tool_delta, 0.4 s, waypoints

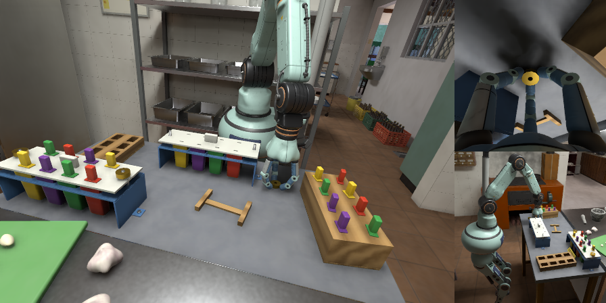R 173 367 542, 0 100 -1, -3 -1 -100, 26, tips 0 -21 147, 19 11 147, -17 10 148. Base. Camera 383, 4 45 89, 100 -8 0

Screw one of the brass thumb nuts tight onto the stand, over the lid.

R500500496500500500483t500512495i486491493m515491491 B500500500
